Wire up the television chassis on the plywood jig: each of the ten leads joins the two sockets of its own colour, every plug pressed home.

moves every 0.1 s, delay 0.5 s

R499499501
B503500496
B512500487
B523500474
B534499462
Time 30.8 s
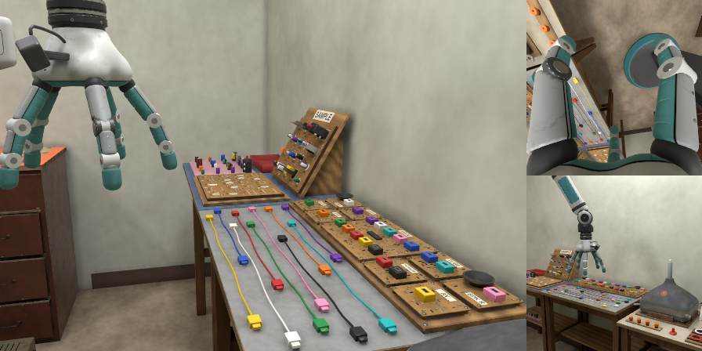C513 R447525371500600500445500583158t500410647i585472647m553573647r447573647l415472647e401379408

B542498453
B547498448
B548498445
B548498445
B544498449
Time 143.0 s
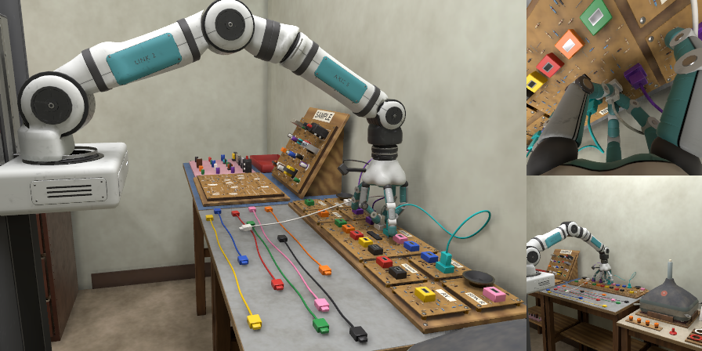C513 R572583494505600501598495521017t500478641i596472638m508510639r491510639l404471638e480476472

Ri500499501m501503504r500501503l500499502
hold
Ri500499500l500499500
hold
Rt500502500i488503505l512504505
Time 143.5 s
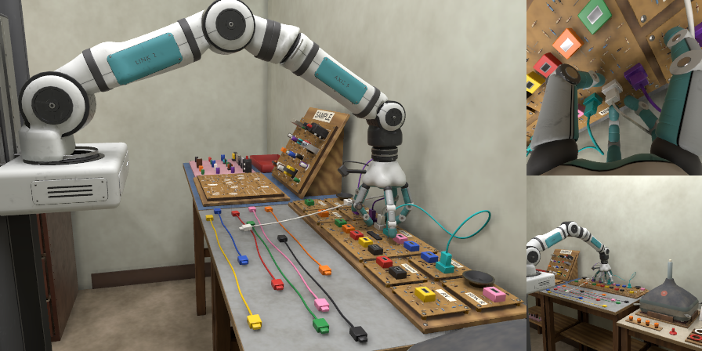C513 R572583494505600501598495521045t500465646i595470641m517521645r483523645l405470641e480475472

R500497499t500505500i485505505l514505505
R500495499t500505500i483506504l516505504
R499493499t500505500i487505502l513504502
R499493500i488504501l512504501
R499492500t500501500i489503500l511504500
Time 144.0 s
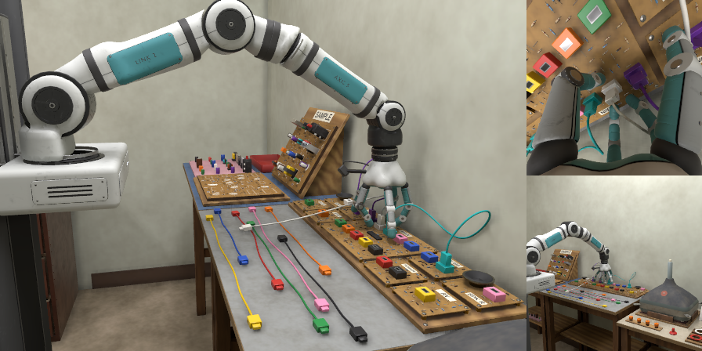C513 R572583494505600501598495521045t500465647i594469642m517522647r483523646l407470642e480475472

R499492500i489503500l511504500
R500492499i489503500l511503500
R500492499i489504500l511503500
R500492500i489504500l511503500
R499491500i489504500l511504500
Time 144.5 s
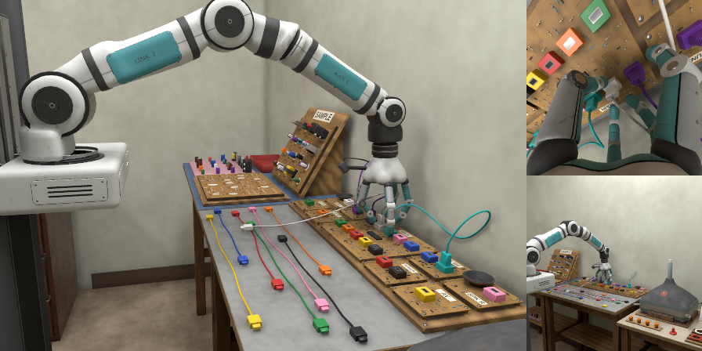C513 R572580494505600501598495521040t500472647i571477647m516521646r483523646l428477647e479473472

R495487499i489504500l511504500
R487481497i489504500l511504500
R472477493i489504500l511504500
R456479490i488503500l511504500
R445488494500499500500i488503500l512504500
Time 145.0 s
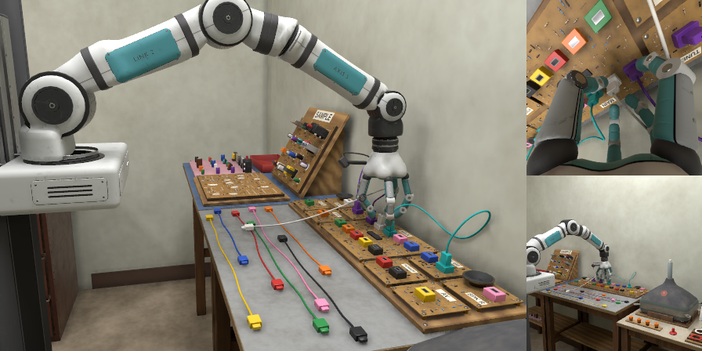C513 R572577494505600501598495521040t500471647i555482647m516521646r483523646l444482647e478472472

R441498501i488503500l512504500
R440504508500498501500i489504500l512504500
R441505511500498501500t500503499i497501499m498497498r502496499l503501499
R441504512500498500500t500509496i490503495m492489494r508489494l510503495
R441504512500498500500t500499500i498501500m500501500r500501500l502500500
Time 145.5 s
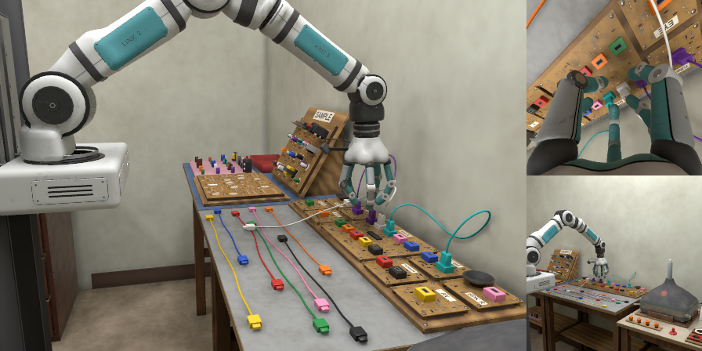C513 R554568491506600502597494522041t500471647i539487647m517523647r483523646l460487647e466453470

R441505513500498500500t500500501i498501500m500499500r501500500l503501500
R442505513500498500500t500495502i501500502m504506503r496506503l500500502
R443505512r497503502
R447507511501499501500
R461509508501499501500
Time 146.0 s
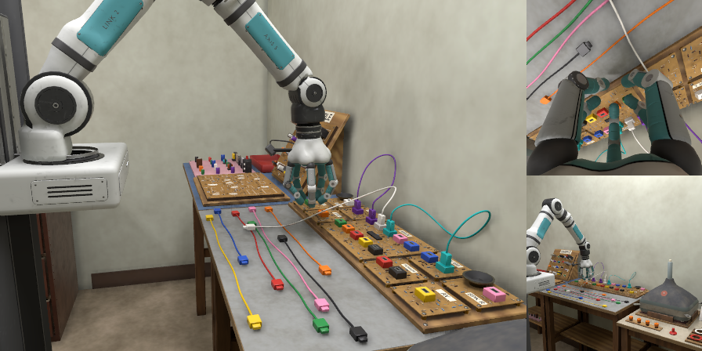C513 R522571498506600501597493525028t500477644i526491644m512517644r488517643l473491644e448438471

R477510504m501501500
R490506501
hold
hold
hold
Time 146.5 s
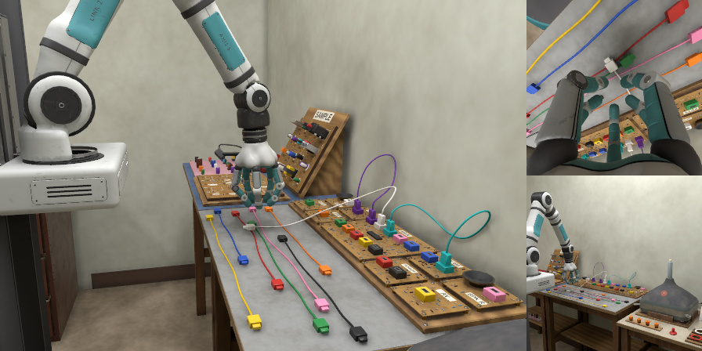C513 R493575505507600502596493528040t500472646i528491646m516522646r484522647l473491646e435432473

hold
Rt500492500i496501500m508511500r493510500l504501500
Rm513518504r487518504
Rt500493500m513518504r487518504
R499499499m513518502r487519502
Rm514519500r486519500
